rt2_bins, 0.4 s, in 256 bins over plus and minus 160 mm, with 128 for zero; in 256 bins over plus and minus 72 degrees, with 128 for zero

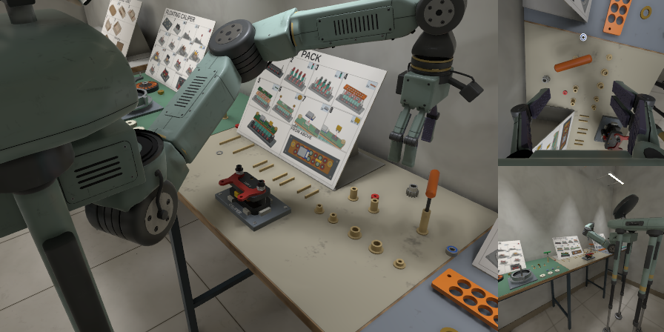R 709 -184 194, -1 0 -100, -98 -20 1, 100. Base. Camera 86 -554 572, 48 71 -52, 81 -58 -5

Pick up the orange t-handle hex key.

0 144 103 106 128 128 153 43 128 128 128
